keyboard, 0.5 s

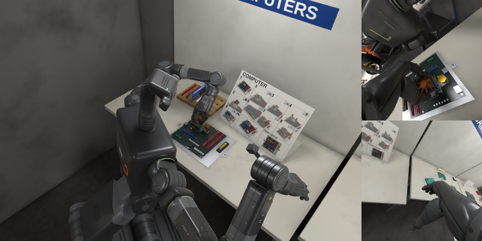R 316 776 473, 0 100 0, 93 0 37, 96, tips 15 -12 123, 21 106 124, 4 106 125, -13 107 122, -28 104 102. L 110 1013 1082, 0 100 -1, 66 0 75, 51, tips 15 -12 125, 23 -78 125, 6 -78 125, -10 -43 56, -22 -42 51. Base. Camera 1110, 0 69 72, 100 -1 0

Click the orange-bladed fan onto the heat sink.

R> d1 L> a1 f12 w2 e1 x15
